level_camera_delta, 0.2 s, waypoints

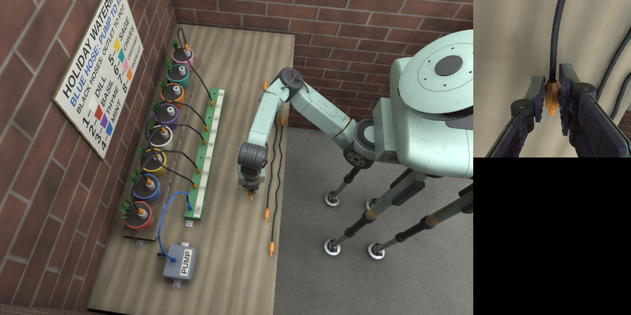R 44 1075 432, 1 100 1, 99 -1 11, 14. Base. Camera 1131, 0 89 45, 100 0 0

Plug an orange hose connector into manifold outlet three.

R495486505512485502486 B500500500
